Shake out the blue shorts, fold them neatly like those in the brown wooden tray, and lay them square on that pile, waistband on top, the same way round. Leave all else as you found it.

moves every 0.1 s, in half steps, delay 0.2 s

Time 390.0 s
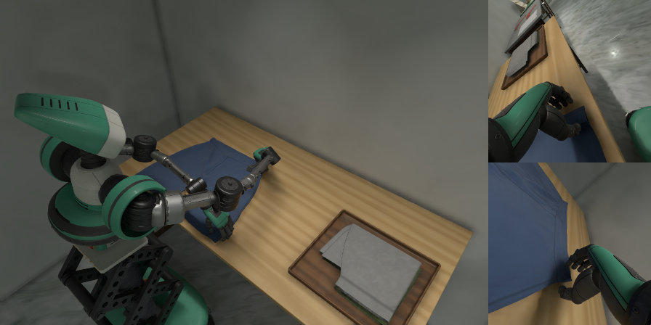C542 R514783550516596525451486586045t515517624i521577625m504578625r487578622l472580609e480719449 L465783453493600505419492558046t515483625i521423625m504422625r487422622l472420609e389729525

Le498506498
hold
hold
hold
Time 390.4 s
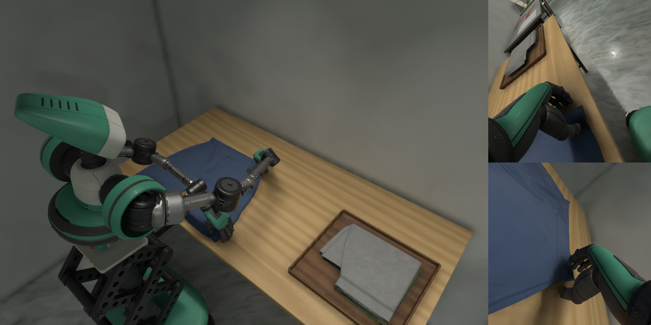C542 R513784550516596525451486586045t515517624i521577625m504578625r487578622l472580609e480720449 L466784454493600505419492558046t515483625i521423625m504422625r487422622l472420609e389731524

hold
R500500500
R500502500 L500502500
R500504502 L498504500
R502504502 L498506500
R502504502 L498506500
R502506500
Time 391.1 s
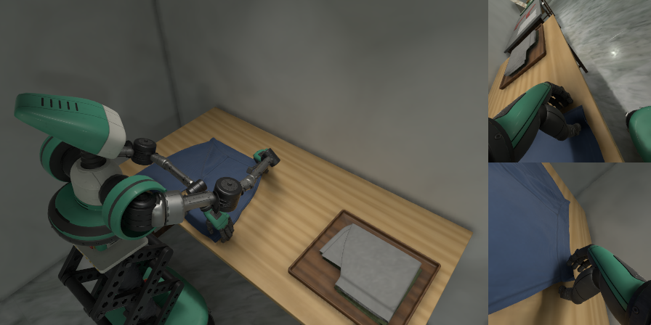C542 R513784550516596525451486586045t515517624i521577625m504578625r487578622l472580609e480720449 L466784453493600505419492558046t515483625i521423625m504422625r487422622l472420609e389731524

R500508500
Rt500499501 L498508502
R500506500
L498506502
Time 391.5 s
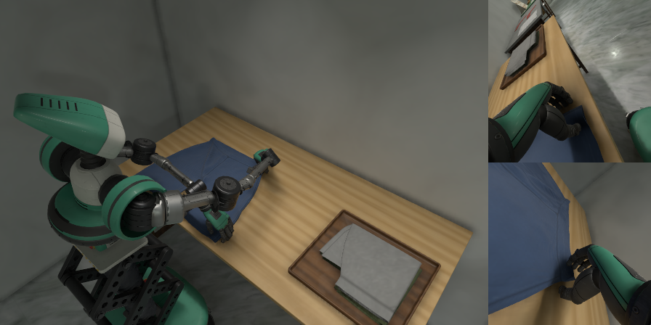C542 R514785550516596525451486586045t515517624i521577625m504578625r487578622l472580609e479720450 L466784453494600505419492558045t515483625i521423625m504423625r487422622l472420609e388732524

hold
hold
Rt500505500i500495500m500495500r500494500l500496500 Lt500495500i500505500m500505500r500505500l500505500
R500506502 L496506504
R498506504i500495500m500495500r500494500l500496500 L494506504t500495500m500505500r500506500l500505500
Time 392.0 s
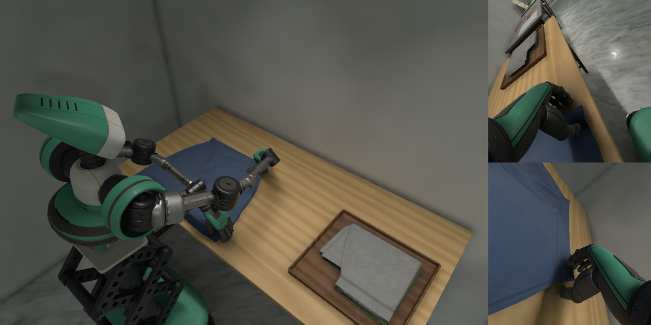C542 R514784550516596524451486586045t515517625i521577625m504577625r487578622l472580609e479720450 L465784453494600504419493558045t515483625i521423625m504422625r487422622l472420609e388732525

R496504506t501505500i500495500m500495500r500494500l500496500 L494506506t500495500i500505500m500505500r500506500l500505500
R496504506t501505500i500495500m500495500r500494500l500495500 L494504508t500495500i500505500m500505500r500506500l500505500
R496504506t501505500i500495500m500495500r500494500l500495500 L494504508t500495500i500505500m500505500r500506500l500505500
R496502506t501506500i500495500m500495500r500494500l500495500 L494504508t500495500i500505500m500505500r500506500l500505500
